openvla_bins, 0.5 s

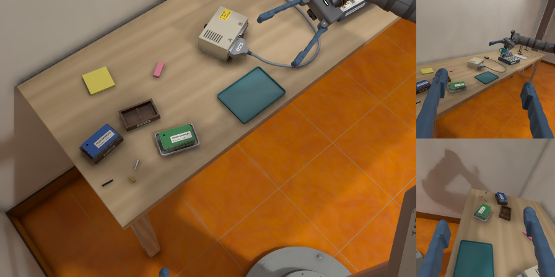R 177 -245 992, -78 63 -2, -62 -78 -5, 124. L -3 238 652, 15 -84 52, 99 16 -3, 124. Camera 1773, 3 -44 -90

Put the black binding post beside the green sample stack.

128 128 128 128 128 128 255 126 57 140 177 129 127 255
